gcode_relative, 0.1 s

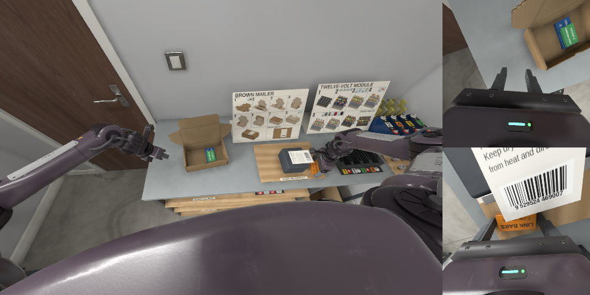R 347 -599 22, 0 0 -100, 93 -36 0, 91. L 522 192 152, 26 -20 -94, -53 -85 4, 40. Base. Head -12 58. Camera 123 -16 780, 52 -11 -85, -21 -98 0

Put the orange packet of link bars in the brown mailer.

T1 G91 G1 X-0.5 Y-0.3 Z-0.1 A0.0 B0.0 C0.0 S86.8
